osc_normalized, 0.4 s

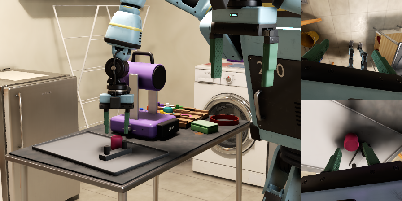R 319 -505 69, 8 9 -99, -74 68 0, 53. L 526 215 360, 0 0 -100, 0 -100 0, 110. Base. Camera 1165 781 483, -60 -78 -20, -79 61 0

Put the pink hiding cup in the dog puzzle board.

[0.000, -0.001, -0.072, 0.000, 0.000, 0.000, 0.03, 0.000, 0.000, 0.000, 0.000, 0.000, 0.000, -1.00, 0.000, 0.000, 0.000]
